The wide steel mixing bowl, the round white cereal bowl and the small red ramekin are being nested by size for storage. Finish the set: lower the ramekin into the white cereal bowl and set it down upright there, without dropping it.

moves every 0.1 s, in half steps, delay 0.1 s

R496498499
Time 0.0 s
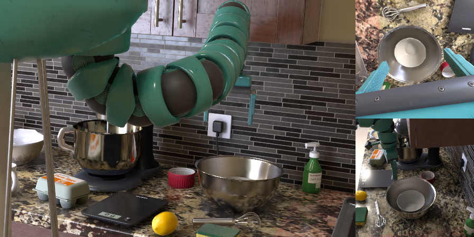C511 R543572637500600500401500515110e533514584

R498502499500508500500
R499510502502520501500
R502520505503536503500
R504526506504550506500
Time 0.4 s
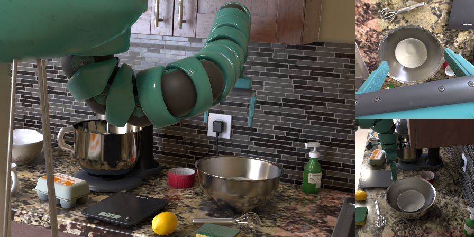C511 R543573638499600501403499525110e533514584

R502530512506558507500
R498534516506564507500
R494532519506568507500
R491530522507568509500
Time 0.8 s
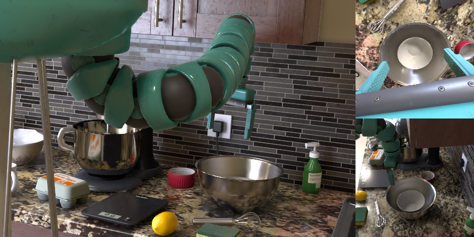C511 R544581641495600505424493564110e534519584

R486526529509568510500
R482524536511566511500
R472522543513566511500e456612536
R467516551515568512500e436604541
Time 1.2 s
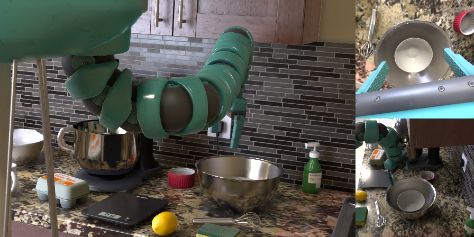C511 R540587649492598516466482592110e531533587

R453516563517576516500e421592548
R442512576520578519500e409578550
R437506578521570517500e405562550
R440500575522560515500e413546541
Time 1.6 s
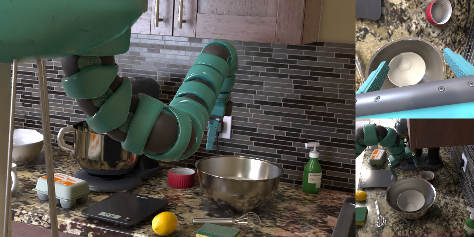C511 R530589664492594533520469593110e513549597

R443506574521558517500
R447514574520558521500
R453528570516560524500
R464536563513560527500e461550528
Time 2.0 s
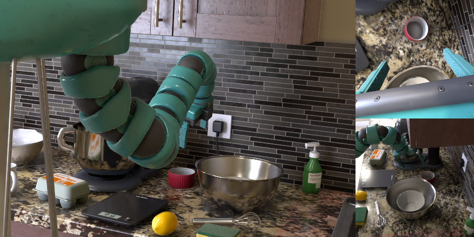C511 R520592678495589546558465574110e502556602

R471544557510558528497
R481554553509558532500
R487560544506556533495
R495562535503550529500
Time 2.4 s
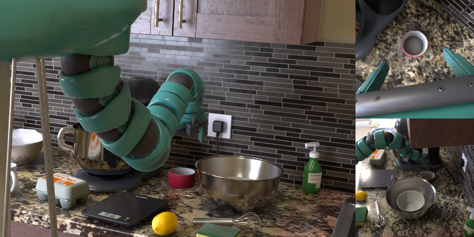C511 R515604690498585553590479538105e497565607

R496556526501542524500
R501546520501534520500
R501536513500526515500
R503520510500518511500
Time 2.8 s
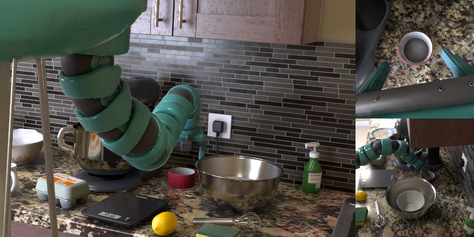C511 R515618696499585553600497508105e499572609

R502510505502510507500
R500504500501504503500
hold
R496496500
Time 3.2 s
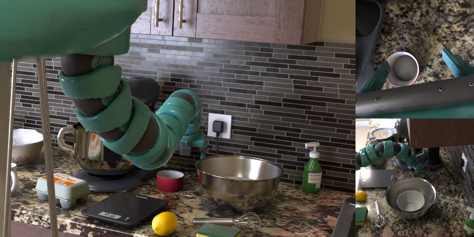C511 R515619696498585553600500503105e500573610

hold
R493498495
R484500487
R471502482
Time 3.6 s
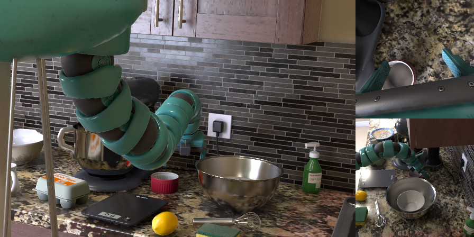C511 R514620695498585553600500503105e498574609

R459504473
R457516472
R466522489
R476530501
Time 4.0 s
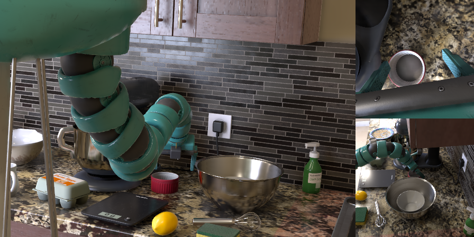C511 R506623691498585553600500503105e488580606

R490528509
R496522511500500500496
R498520506
R502522507
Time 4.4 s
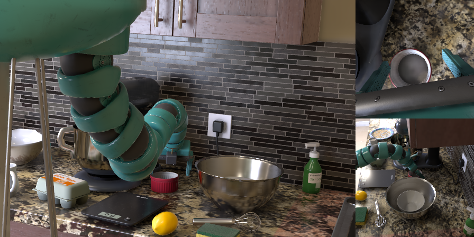C511 R504626693497585553600501504105e488581607

R505522504500502496496
R505520504498502495500
R504520501498502493496
hold
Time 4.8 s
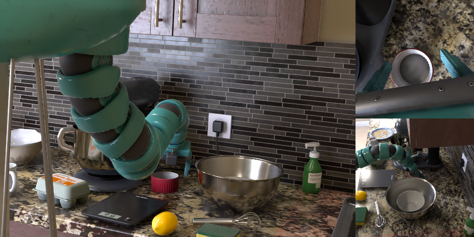C511 R504626694495584553600503504094e490580607

R504520501498502493496
hold
R504520500497502492496
hold
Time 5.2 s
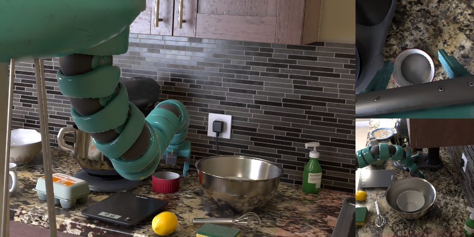C511 R504626694495584554600504504087e490580607

R504520500497502492496
hold
R504520500498502493496
hold
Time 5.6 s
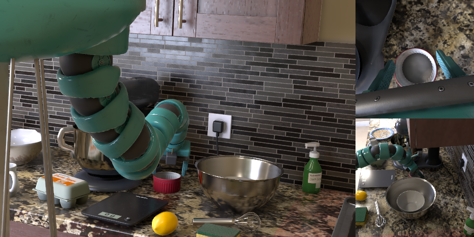C511 R504626694495584554600504504079e490580607

R506520500497502492496
hold
R504520500497502492496
hold
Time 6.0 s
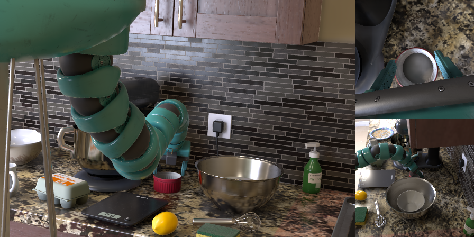C511 R504626694495584554600504503074e490580607

R504518500498502493496
hold
hold
hold
R504518500497500492496
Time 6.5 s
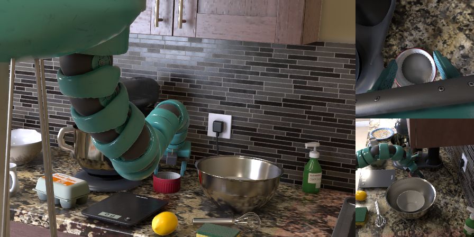C511 R504626694495584554600504503072e490580607

hold
hold
hold
R503518499499502491496
hold
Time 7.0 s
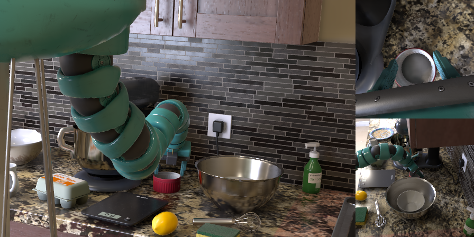C511 R504626694495584554600504504071e491580607

R503520499497502492500
hold
R503520499497502492496
hold
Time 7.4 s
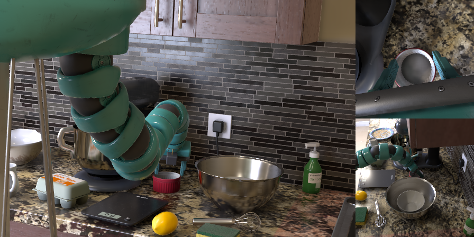C511 R504626694495584554600503504069e490580607

R495502502499500497496
hold
R500496496501500498496
R499498497
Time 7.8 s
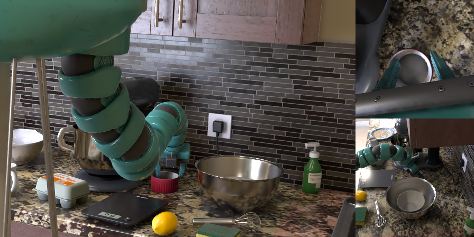C511 R505629694498585552600500503061e489581608

R499498497500500500496
hold
R499498497500500500496
hold
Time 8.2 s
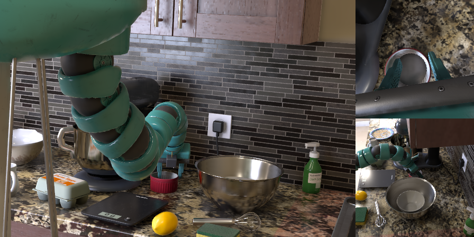C511 R505628694498585552600500503049e489581607

R498498499500500500496
hold
R498498499500500500496
hold
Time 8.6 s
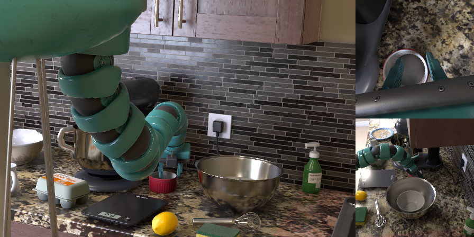C511 R505628694498585552600500503045e489581607

R497498497503500499496
hold
R496500499500500500496
hold
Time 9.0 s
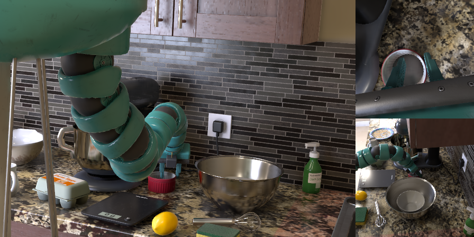C511 R505629694498585553600500503037e488582607

R498498499500500500496
hold
R499498497500500500496
R499498497
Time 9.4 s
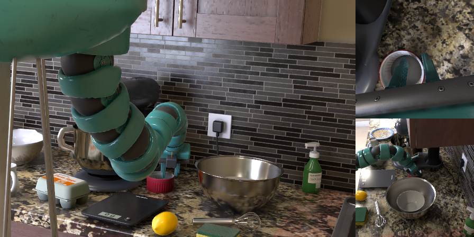C511 R505629694498585553600500503029e489582607

R498498499500500500496
hold
R497498497500500500496
R497498497
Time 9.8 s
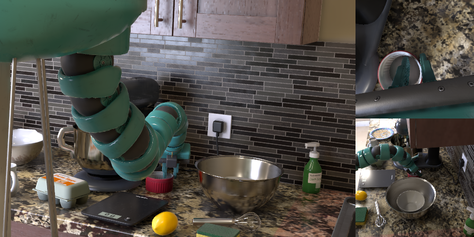C511 R505629694498585553600500503021e489581607

R496498499501500498496
R498498499
R498498499500500500497
hold
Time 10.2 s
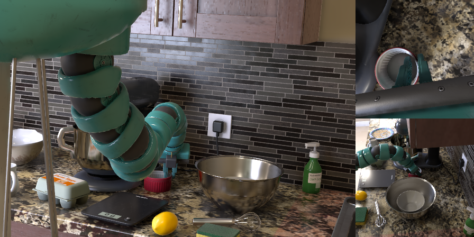C511 R505629694498585553600500503013e488582607

R499498497500500500506
hold
hold
hold
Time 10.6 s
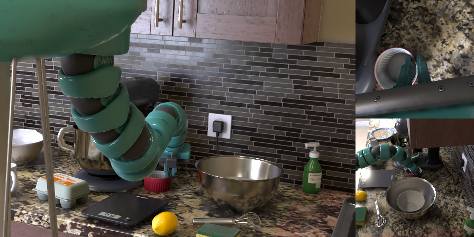C511 R505629694498585553600500503017e489582607

R496498499497498501500
R497500497486494503500
R498500493474490505500
R501496492470490505500e565422547
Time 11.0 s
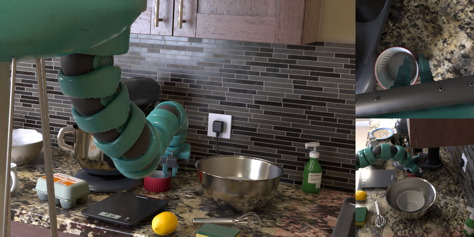C511 R505629694495588547600502506016e495575611

R499496491472492506500e549424545
R498494493
R498494495495498502500
hold
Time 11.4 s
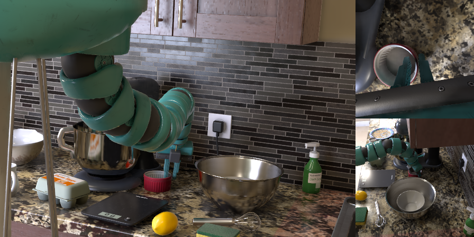C511 R505629693491594532599506510016e501566617

R496496499500500500495
hold
hold
R497498497500500500497
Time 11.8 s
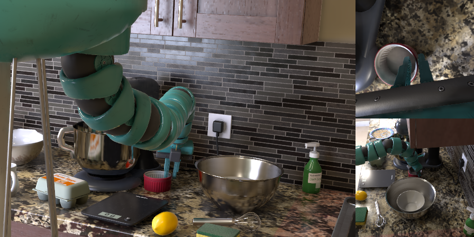C511 R505629693490594532599507510011e502565617

hold
R499498497500500500497
hold
hold
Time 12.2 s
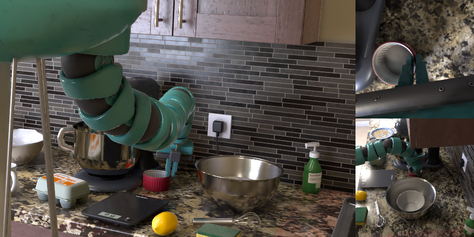C511 R505629692490594532599507510006e502565617

R496498499
hold
R496498499500500500505
hold
hold
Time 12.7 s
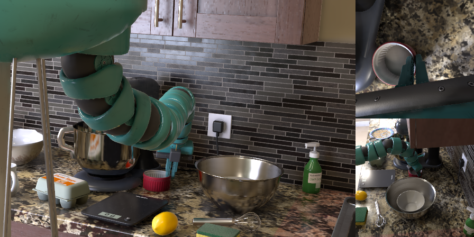C511 R505629692490595531599507510006e502565617

hold
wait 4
R495498496
R495496496
hold
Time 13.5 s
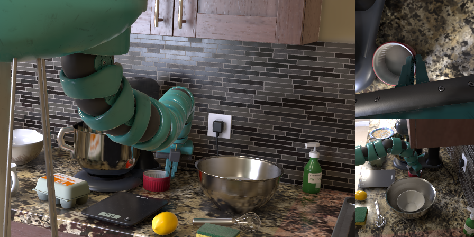C511 R505629692491594531599507510006e501566617

hold
R500482496
R501466492
R506446490
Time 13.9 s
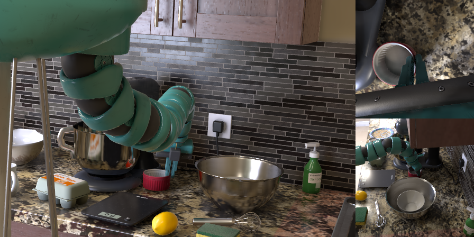C511 R505626691490594531599507510006e501565616

R512432485
R519416480500504500500
R524406473500506500500
R531404469501508498500e518456488
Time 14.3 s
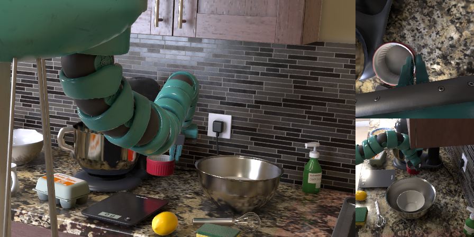C511 R508612688491594532599507509006e501563615

R539412466500510500500e534446479
R550428455499510502500e552444467
R561444449500510500500e557450454
R570466442500508500500e553474452
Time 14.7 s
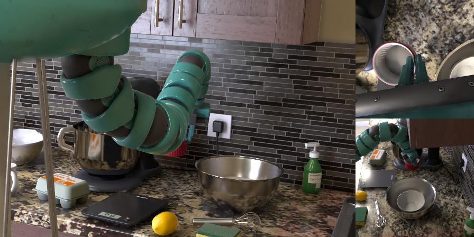C511 R518596680493594533600507502006e506553610

R576480438500506500500e547496458
R579492437500506500500e542510465
R581498437498506499500e542512469
R583500438498506499500e546510466
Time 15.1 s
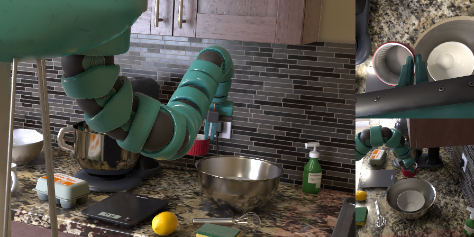C511 R537593666495594533600507497006e517552599

R583500436500506500500e553508463
R581504437e554510461
R575512441500504500500e552512462
R560526453e541514462
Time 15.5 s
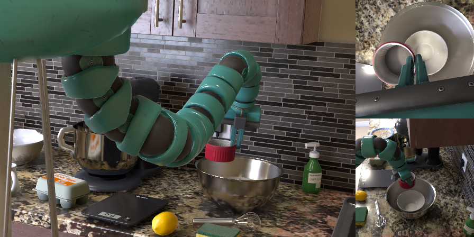C511 R553594655496594533600507494006e525553593

R545538462500504500500e532520468
R527542474
R514538486
R507528494
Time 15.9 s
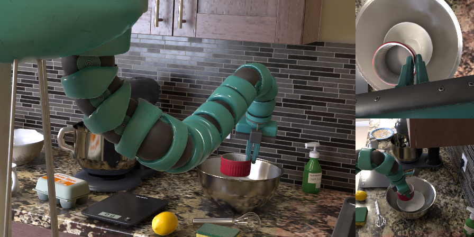C511 R562602648496594533599507491006e531558587

R502518494
hold
R497500497
hold
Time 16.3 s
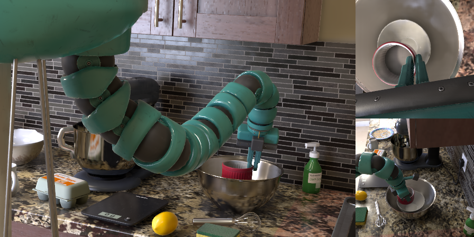C511 R563606647497594533599506491006e530561586

hold
R500508511
R504522523
R505536526
R504546523
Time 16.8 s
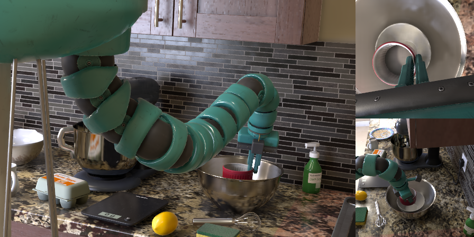C511 R564610651497594533599507491006e533561587

R502546512e517516500
R499542502e509518495
R497534497e505516493
R496526499e503514497
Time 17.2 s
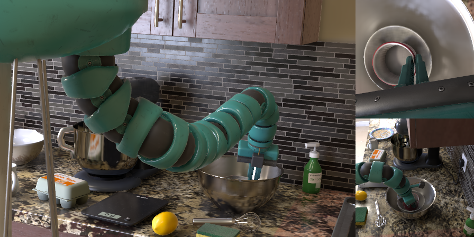C511 R565621653497594533599507491006e535565587

R496518499
R497512497
hold
hold
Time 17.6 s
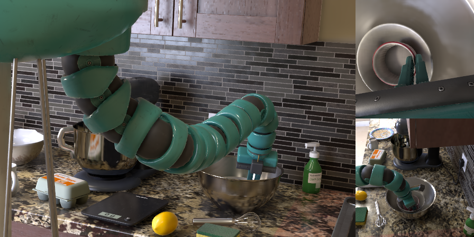C511 R565624654497594533599507491006e535567587

R496502499500500500510
R496502499500500500508
hold
hold
R497488497
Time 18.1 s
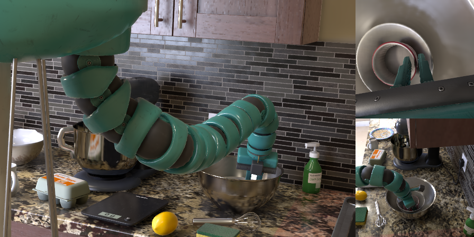C511 R565625654496594533599507491016e535568587

R497472497
R497452497498500499505
R498432499496500500500
R497412497491500501523e527430513
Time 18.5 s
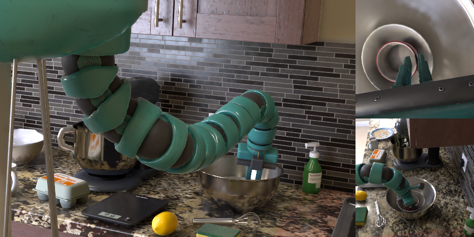C511 R564618653496595532599507491015e535563588

R497398492487500501500e532410513
R487404480482500502536e531402508
R471426460475500503500e524402499
R462452448473500504540e514418493
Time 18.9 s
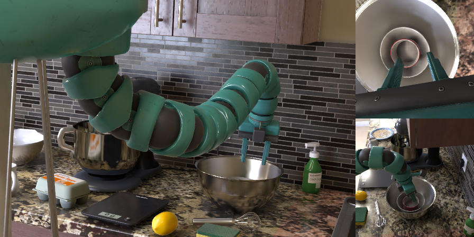C511 R563598651496597522599506490069e540543589

R465474447475500503500e509436488
R469492453479500505515e504456491
R477496465484500502500e504468495
R485496479490500503500e504482500
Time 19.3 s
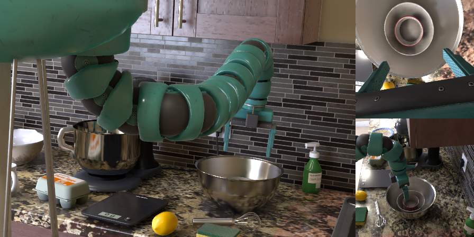C511 R557594642494600507599507489109e540534587

R491496490e504490500
Re504500501
hold
hold
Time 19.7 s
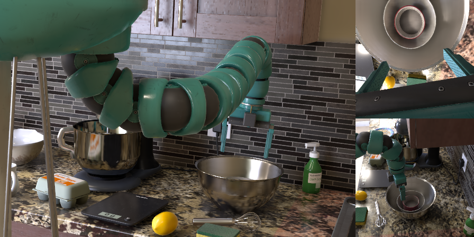C511 R556594639493600502599507489109e540532586

hold
hold
hold
hold
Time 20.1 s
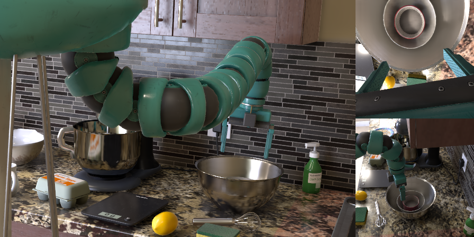C511 R556594639493600502599508489109e540532586

hold
hold
hold
hold
